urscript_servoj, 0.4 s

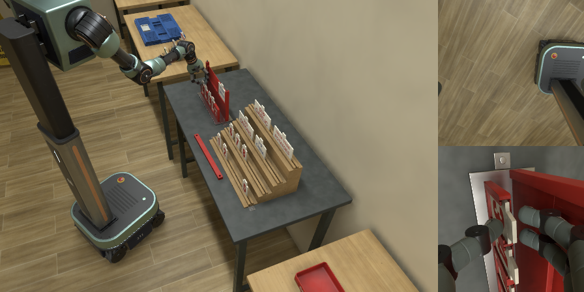R joints 27 -7 64 -17 -74 33, 631 -210 926, 30 -16 -94, 83 -44 34, 13, tips 0 -16 145, 12 15 147, -12 15 147. L joints 8 74 109 -103 102 -72, 418 478 1180, 0 0 -100, 0 -100 0, 126, tips 0 75 145, 12 -74 147, -12 -74 147. Torso joints 891. Base. Camera -477 -1292 1983, 53 46 -71, 65 -76 0
servoj([0.4756, -0.1298, 1.1101, -0.2964, -1.2872, 0.5695]) # right
rq_move(228) # right
set_thumb([0.000, -0.016, 0.145]) # right
set_index([0.012, 0.015, 0.147]) # right
set_middle([-0.012, 0.015, 0.147]) # right
servoj([0.1319, 1.2855, 1.8937, -1.8003, 1.7858, -1.2539]) # left
rq_move(0) # left
set_thumb([0.000, 0.075, 0.145]) # left
set_index([0.012, -0.074, 0.147]) # left
set_middle([-0.012, -0.074, 0.147]) # left
set_torso([0.891])
set_base([0.000, 0.000, 0.0000])

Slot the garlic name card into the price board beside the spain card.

servoj([0.4355, -0.1228, 1.2958, -0.2778, -1.4273, 0.5196]) # right
rq_move(227) # right
set_middle([-0.012, 0.016, 0.147]) # right
servoj([0.1294, 1.2897, 1.8956, -1.7969, 1.7822, -1.2519]) # left
set_base([0.000, 0.000, -0.0002])
